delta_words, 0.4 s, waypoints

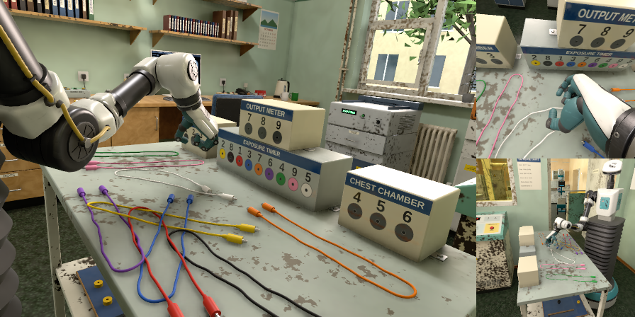R -104 216 837, -36 88 32, 92 28 27, 18, tips 17 24 107, 17 70 108, 6 43 74, -10 40 66, -22 39 59. Base. Camera 1109, 2 27 96, 100 -8 0

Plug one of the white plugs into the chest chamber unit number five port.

R left 2 up 5 near 7 tipaway 0 open 1t500500500i500500500m501500500r500500499l500500499 B499500500
